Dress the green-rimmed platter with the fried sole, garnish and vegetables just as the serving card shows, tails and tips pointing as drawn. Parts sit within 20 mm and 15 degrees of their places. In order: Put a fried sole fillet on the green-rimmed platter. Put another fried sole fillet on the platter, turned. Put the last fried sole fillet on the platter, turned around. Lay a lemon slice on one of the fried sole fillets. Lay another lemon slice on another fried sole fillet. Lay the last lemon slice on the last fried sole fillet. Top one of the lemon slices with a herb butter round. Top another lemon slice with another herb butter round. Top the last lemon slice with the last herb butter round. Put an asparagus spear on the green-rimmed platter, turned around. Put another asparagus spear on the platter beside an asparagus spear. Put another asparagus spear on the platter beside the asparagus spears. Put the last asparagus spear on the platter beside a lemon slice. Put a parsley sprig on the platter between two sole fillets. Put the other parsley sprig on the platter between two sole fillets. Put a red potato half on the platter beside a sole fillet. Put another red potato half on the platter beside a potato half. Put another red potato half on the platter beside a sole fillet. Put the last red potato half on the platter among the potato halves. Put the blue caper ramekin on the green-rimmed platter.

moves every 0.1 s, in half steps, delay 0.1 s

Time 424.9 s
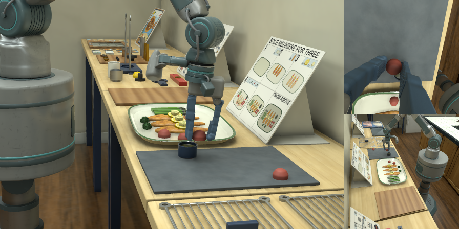C514 R514585556491600500400491504033e462450585

R474490630500484500500
R474496630502484502500
R473500631502484502500
R474504628502484500500
R476520615502486500500
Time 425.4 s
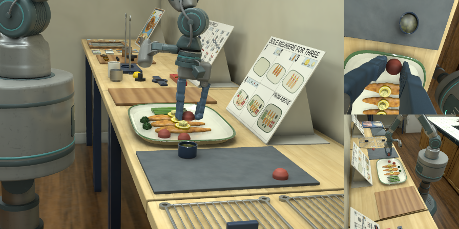C514 R508585591492600498401491489033e460442604

R479542595504488500500
R488562560
R494566526502498500500
R496556506
R498538502
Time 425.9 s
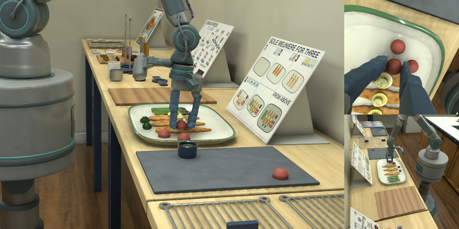C514 R506600605491600498402491483033e469450610

R498516502
R498502502
hold
R498498500
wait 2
R498498502500500500511
R498496502
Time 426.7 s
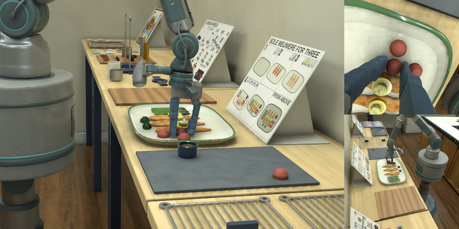C514 R506602605492600499402491483033e470452610

hold
hold
hold
hold
R498484498
R502464496500502500500
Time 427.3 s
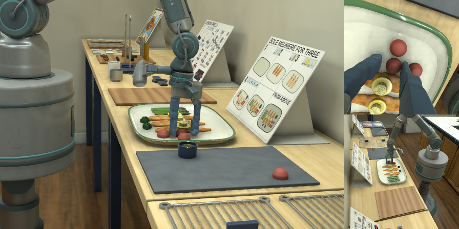C514 R506601605491600499402491483045e469451610

R516448480500514500500
R537442452500530500500
R559452425500546500500
R572470409500556500500
R577486403500560500500
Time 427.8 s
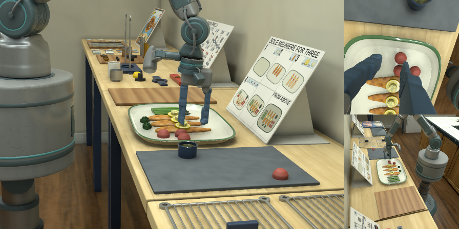C514 R516589592491600501401491510045e467449601

R579494403500562500500
R579496403499562498500
R579498402499560498500
R579498401499560498500
R580498402497562497500
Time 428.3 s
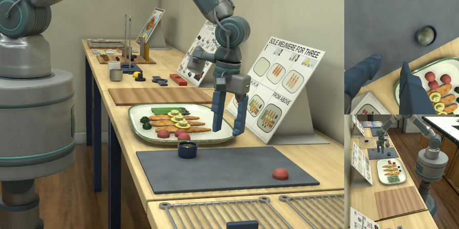C514 R538588565492599507423490563045e475465586

R580500403497560498500
R577502404499558497500
R571504411499554497500
R563508423499548498500
R549516442498538498500
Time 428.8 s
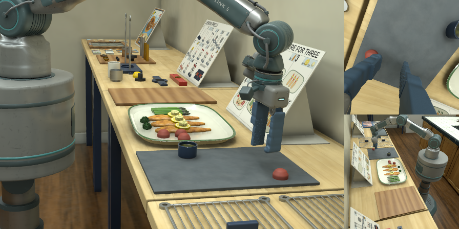C514 R560589537496599509471490595045e482492572

R534526463498526498500
R517522480496514498500
R504510494
hold
R498496502
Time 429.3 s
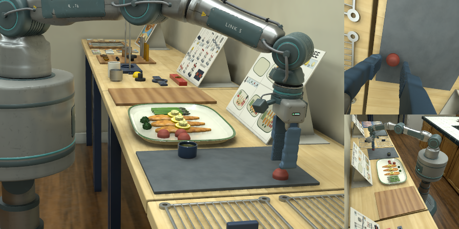C514 R565594531498600509484491598045e484507570

hold
hold
R494502500
R492508498
R494520498
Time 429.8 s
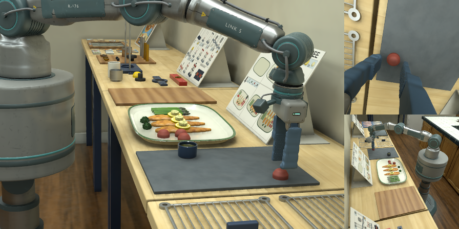C514 R565595531498600508483492598045e484508569

R496528502
R494530504
R496522502
R494512502
hold
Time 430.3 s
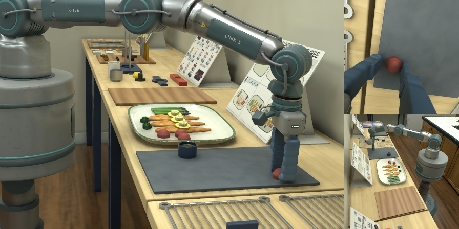C514 R565602531498600508483492598044e485514569

hold
hold
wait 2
R494496504
hold
R494496504
